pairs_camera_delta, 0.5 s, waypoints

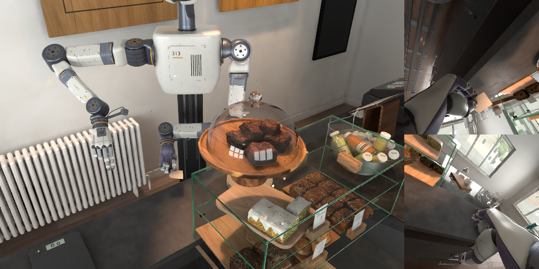R -363 106 1294, 6 93 36, 27 33 -90, 78, tips 15 0 125, 24 93 125, 7 93 126, -10 40 66, -21 39 59. L -120 157 1429, 23 38 -89, 9 -92 -37, 0, tips 15 -41 123, 24 -54 125, 6 -52 125, -10 -40 64, -21 -39 58. Base. Camera 929, -1 -86 -51

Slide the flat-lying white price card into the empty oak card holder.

R: position x=+1 y=+0 z=-1 rotation rx=+0.0 ry=-0.2 rz=+0.1 thumb thumb_x=+0 thumb_y=+0 thumb_z=+0 index index_x=+0 index_y=+0 index_z=+0 middle middle_x=+0 middle_y=+0 middle_z=+0 ring ring_x=+0 ring_y=+0 ring_z=+0 little little_x=+0 little_y=+0 little_z=+0 | L: position x=+1 y=-13 z=-12 rotation rx=-3.2 ry=-1.1 rz=+1.5 thumb thumb_x=+1 thumb_y=-9 thumb_z=-3 index index_x=-1 index_y=+4 index_z=-1 middle middle_x=-1 middle_y=+4 middle_z=-2 ring ring_x=+0 ring_y=+0 ring_z=-4 little little_x=+0 little_y=-1 little_z=-4 | base forward=+0 left=+0 turn_left=+0.0
